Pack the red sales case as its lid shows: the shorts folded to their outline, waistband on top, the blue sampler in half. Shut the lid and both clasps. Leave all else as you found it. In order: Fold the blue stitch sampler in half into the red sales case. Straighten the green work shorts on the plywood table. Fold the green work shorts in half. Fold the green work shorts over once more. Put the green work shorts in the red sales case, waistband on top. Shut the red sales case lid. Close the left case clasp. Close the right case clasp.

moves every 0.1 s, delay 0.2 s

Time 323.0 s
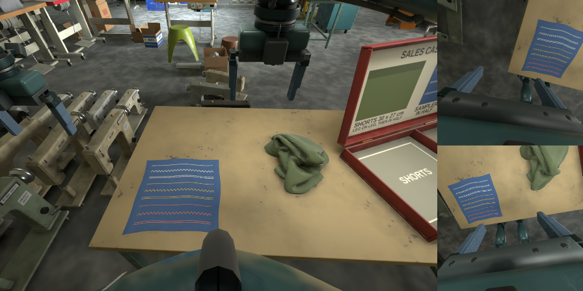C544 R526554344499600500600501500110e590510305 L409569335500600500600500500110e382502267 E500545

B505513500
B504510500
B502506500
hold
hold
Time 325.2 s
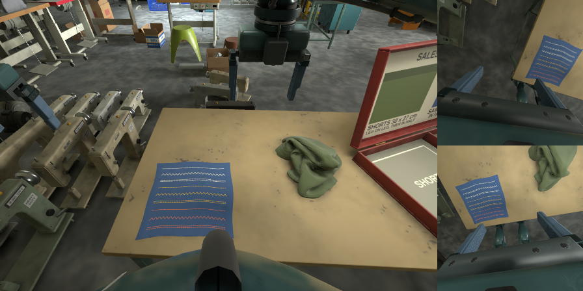C544 R526554344499600500600501500110e590510306 L401565335505600509599494509110e379503258 E500545

L483495499508494494500e491513480
L485497500508495493500e491516481
L487498500508495492500e492517482
L489499501508495492500e492519484
L492501503509496492500e492523486
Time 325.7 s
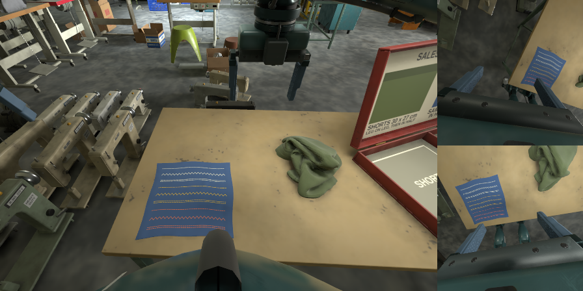C544 R526554344499600500600501500110e590510306 L392562335514596523597481517110e374509248 E500545

L496502506509498491500e493525489
L501502509509499490500
L505502511509499490500e495526496
L510502513509500490500e496527500
L514502516509502491500e497526506
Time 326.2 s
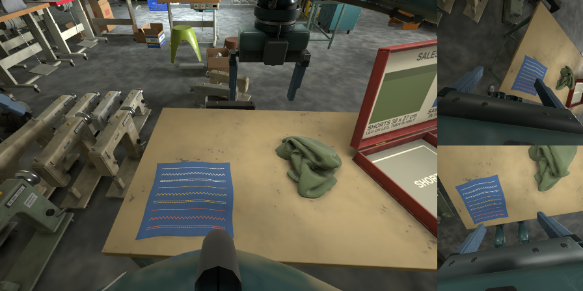C544 R526554344499600500600501500110e590510306 L389563337529587539591462518110e370521241 E500545

L518504518507503491500e499527510
L522507519505503491500e499529516
Re500500500 L527513519501504491500e502528522
L533517519497505492500e504524529
L541522520494507494500e508524538
